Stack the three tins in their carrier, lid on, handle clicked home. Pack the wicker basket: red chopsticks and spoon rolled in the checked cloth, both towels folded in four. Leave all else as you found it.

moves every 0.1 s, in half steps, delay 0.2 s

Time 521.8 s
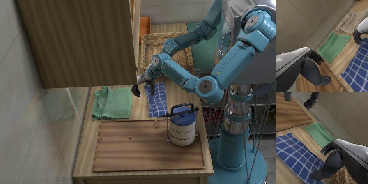C539 R506778621507600500400507496072t515503624i521591626m504590626e581733672 L492760575509600498598491480052t515487624i521420625m504420625e557711513

hold
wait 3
R508516480500502503500t501501500m500499500
R516530461500502507500t501503500
R522536452500502507500t501511500i500495500m500496499
R521534453500504507500t500502500i500501500m500499500
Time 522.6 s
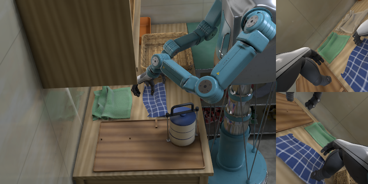C539 R507782617505600500400505496071t515504624i521591626m504590626e582734669 L492760575509600498598491480052t515487624i521420625m504420625e557711514

R521536453499504508500t500498500i500499500
R519534457499502508500
R513528473501502504500m500501500
R506522488
R502520496
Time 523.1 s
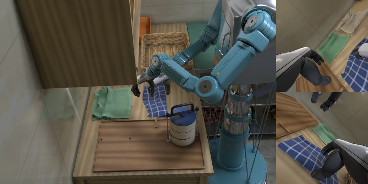C539 R512790606499600500400499499069t515505624i521589626m504589625e587735661 L492760575509600498598491480052t515487624i521420625m504420625e557711514

R500520497
R500518497
R502518496
R500518497
R500518497
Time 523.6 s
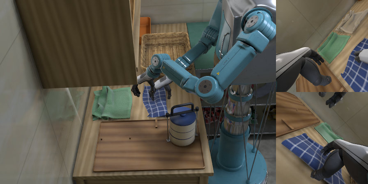C539 R512795605499600500400499499069t515505624i521589626m504589625e587735659 L492760575509600498598491480052t515487624i521420625m504420625e557711514

R500510497
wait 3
Rt500501500i500501500
Rt500506500i500498500m500498500
Rt500502500i500499500
Rt500503500
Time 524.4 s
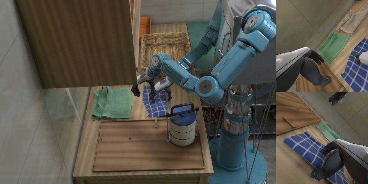C539 R512798605499600500400499499069t515505624i521589626m504589625e587735658 L492760575509600498598491480052t515487624i521420625m504420625e557711514

Rt500508500i500495500m500496500
Rt500501500i500496500m500497500
Rt500501500i500499500m500499500
Rt500497500i500499500m500499500
Rt500499500i500501500
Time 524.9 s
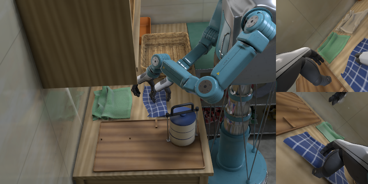C539 R512798605499600500400499499059t515511625i521585626m504585625e587735658 L492760575509600498598491480052t515487624i521420625m504420625e557711514

Rt500505500i500497500m500498500
Rt500501500i500499500m500498500
Rt500503500i500498500
Rt500508499i500495499m500496499
Rt500501500i500496500m500496500
Rt500505500i500497500m500497500
Rt500511499i500493500m500495500
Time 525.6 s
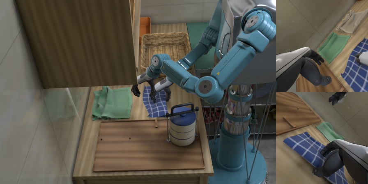C539 R512798605499600500400499499048t515517624i521580625m504580625e587735658 L492760575509600498598491480052t515487624i521420625m504420625e557711514

Rt501518497i500489499m500493499
Rt501516497i500489498m500493499
Rt501511497i500491498m500493499
Rt500503500i500495500
Rt499499501i500498500m500497500
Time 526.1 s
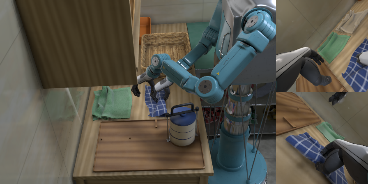C539 R512798605499600500400499499021t516534622i521568624m504572624e587735658 L492760575509600498598491480052t515487624i521420625m504420625e557711514

Rt499494502i500502501m500500501
Rt499489502i500503501
Rt499488502i500504501
Rt500494501i500502500
hold
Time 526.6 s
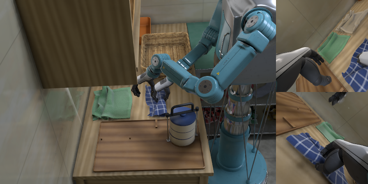C539 R512798605499600500400499499030t515525624i521570625m504570625e587735658 L492760575509600498598491480052t515487624i521420625m504420625e557711514

Rt500501500
hold
hold
hold
hold
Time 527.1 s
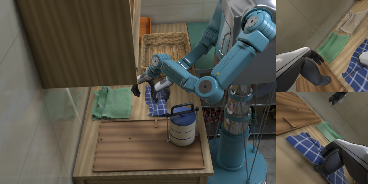C539 R512798605499600500400499499032t515523624i521570625m504570625e587735658 L492760575509600498598491480052t515487624i521420625m504420625e557711514

hold
hold
hold
Rt500502500m500498500
Rt500503499m500499500
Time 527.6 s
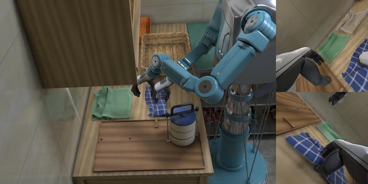C539 R512798605499600500400499499032t515523624i521570625m504570625e587735658 L492760575509600498598491480052t515487624i521420625m504420625e557711514

Rt501510498i500495499m500497499
Rt501516496i500491498m500495498
Rt501516496i500490498
Rt501512497i500492498m500495499
Ri500493499
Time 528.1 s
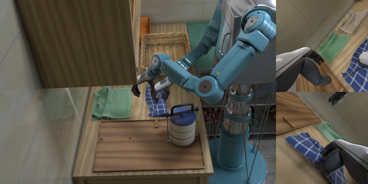C539 R512798605499600500400499499014t516536622i521564624m504566624e587735658 L492760575509600498598491480052t515487624i521420625m504420625e557711514

R501504502500500500500t501507498m500496500
Ri500495499m500496500
Rt500501500i500497499m500498500
Rm500498500
Rt500500501i499496499m500498500
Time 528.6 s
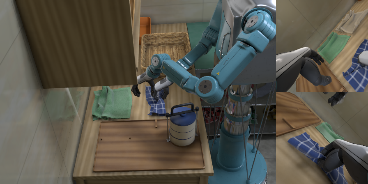C539 R512797605498600500400498499001t517544619i521560623m504561624e587735658 L492760575509600498598491480052t515487624i521420625m504420625e557711514

Rt500502500i499495499m500497499
Rt500504499i500494499m500497499
Rt500505499i500493498m500497499
Rm500497499
Rm500496499
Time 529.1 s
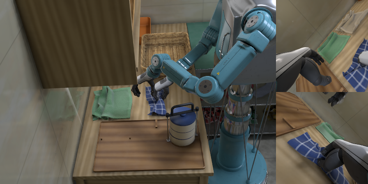C539 R512797605498600500400498499001t516544620i521559624m504560624e587735658 L492760575509600498598491480052t515487624i521420625m504420625e557711514

Rt500506498i500492498
hold
Rm500496499
Rt500507498
Ri499492497
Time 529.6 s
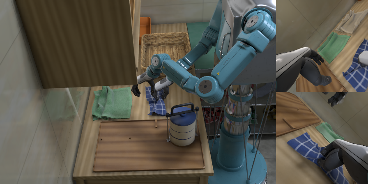C539 R512797605498600500400498499000t516544621i521559624m504559624e587735658 L492760575509600498598491480052t515487624i521420625m504420625e557711514

R501508502m500495499
Ri499491497
Rt501508497
Rm501495498
hold
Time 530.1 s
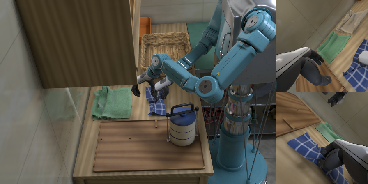C539 R512797605498600500400498499000t516544621i521559624m504559625e587735658 L492760575509600498598491480052t515487624i521420625m504420625e557711514

hold
hold
R501504502
R501500502
R501496502
R501492502i500491497
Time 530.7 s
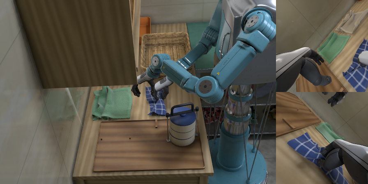C539 R512797605498600500400498499000t516543621i521559624m504558625e587735658 L492760575509600498598491480052t515487624i521420625m504420625e557711514

R500490500
R497488500t501509497
R497486500i499491497
R500484500m500496498
R500482500t501510496e496498508
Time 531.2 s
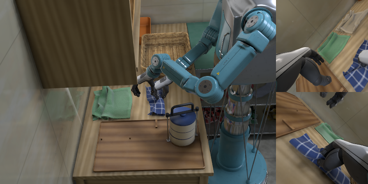C539 R512794605498600500400498499000t516543622i521558625m505558625e587735658 L492760575509600498598491480052t515487624i521420625m504420625e557711514

R500482500m500495498
R500482500i500490496
R500484500
R500484500
R500484500i499490497
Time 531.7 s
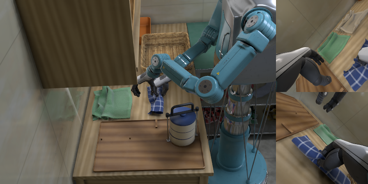C539 R512790605498600500400498499000t517543622i521558625m504557624e586735660 L492760575509600498598491480052t515487624i521420625m504420625e557711514

R500490500
hold
Ri499490496
Rt501511496
hold
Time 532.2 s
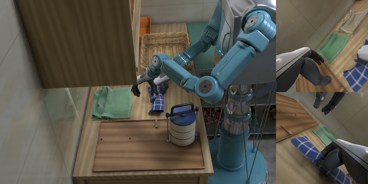C539 R512787605498600500400498499000t516543622i521558625m504557624e586735660 L492760575509600498598491480052t515487624i521420625m504420625e557711514

hold
hold
hold
hold
R502482503
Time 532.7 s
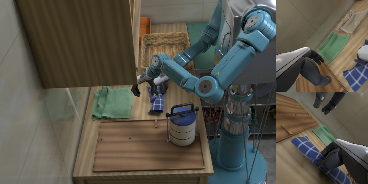C539 R512788605498600500400498499000t516543622i521558625m504557624e586735660 L492760575509600498598491480052t515487624i521420625m504420625e557711514

R503468508
R504462509
R504462509
R504462509
R504462509
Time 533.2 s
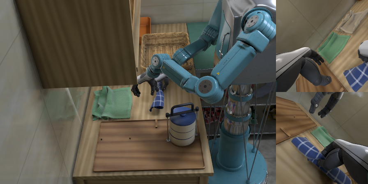C539 R513780606498600500400498499000t516543622i521558625m504557624e587735662 L492760575509600498598491480052t515487624i521420625m504420625e557711514

R504462509
R504462509
R507462513e495498513
R506460515
R507462517
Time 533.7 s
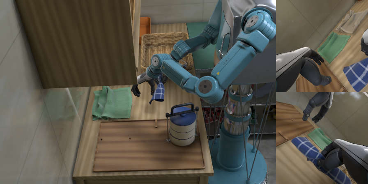C539 R514770609498600500400498499000t516543622i521558625m504557624e587735665 L492760575509600498598491480052t515487624i521420625m504420625e557711514

R506462515e488494521
R506462515e477490529
R506462518e480490524
R507462517e489494515
R508464519
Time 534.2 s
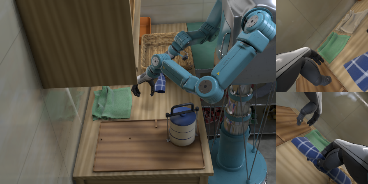C539 R516760614498600500400498499000t516543622i521558625m504557624e583734670 L492760575509600498598491480052t515487624i521420625m504420625e557711514

R509472530
R511482546
R512488555e524504534
R512490555
R513488552
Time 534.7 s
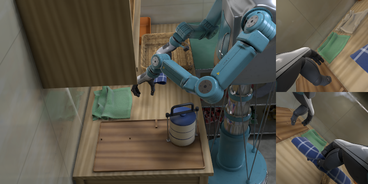C539 R518753623498600500400498499000t516543622i521558625m504557624e585734677 L492760575509600498598491480052t515487624i521420625m504420625e557711514

R512488555
R512494558
R510500562
R508502563
R508500563
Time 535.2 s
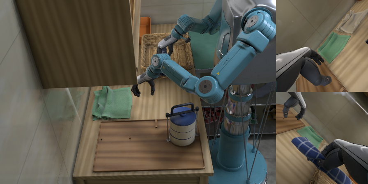C539 R522751638498600500400498499000t516543622i521558625m504557624e592732689 L492760575509600498598491480052t515487624i521420625m504420625e557711514

R508502563
R508502563
R507502564
R508500563
R508500563
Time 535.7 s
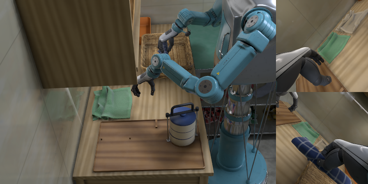C539 R524752655498600500400498499000t516543622i521558625m504557624e600727703 L492760575509600498598491480052t515487624i521420625m504420625e557711514

R508502563e531464554
R508502563
R509502565
R509502565
R507502561
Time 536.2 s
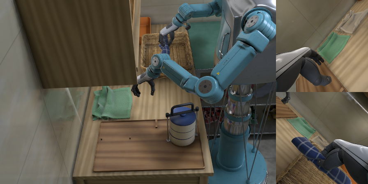C539 R526752672498600500400498499000t516543622i521558625m504557624e609718716 L492760575509600498598491480052t515487624i521420625m504420625e557711514

R506508553
R506514543
R508516539500502500500
R508516536
R508518536
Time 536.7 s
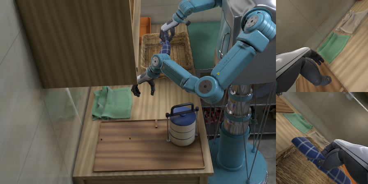C539 R528755686498600500400498500000t516543622i521558625m504557624e616710723 L492760575509600498598491480052t515487624i521420625m504420625e557711514

R507518537
R507518537500502500500
R506516535
R504510522
hold
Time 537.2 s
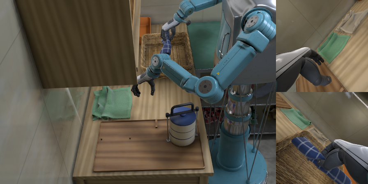C539 R530759695499600499400499501000t516543622i521558625m504557624e621705726 L492760575509600498598491480052t515487624i521420625m504420625e557711514

hold
hold
hold
hold
hold
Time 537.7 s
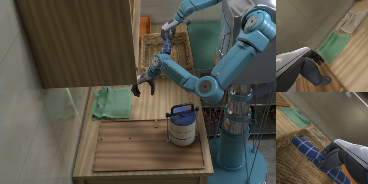C539 R530760696498600500400498501000t516543622i521558625m504557624e621705726 L492760575509600498598491480052t515487624i521420625m504420625e557711514

hold
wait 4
R507520500
R513542501
R516552501
R513550501
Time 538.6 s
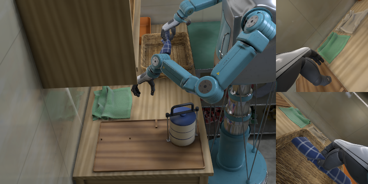C539 R531763696499600500400499501000t516543622i521558625m504557624e623706725 L492760575509600498598491480052t515487624i521420625m504420625e557711514

R513552501
R513550501
R506542501
R496536501
R490532500
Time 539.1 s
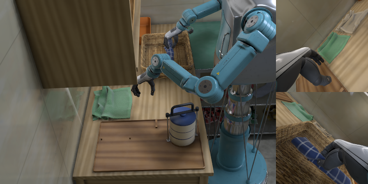C539 R534776696499600499400499501000t516543622i521558625m504557624e626711720 L492760575509600498598491480052t515487624i521420625m504420625e557711514

R490530500
R486524500
R483518500
R481514501
R480514500
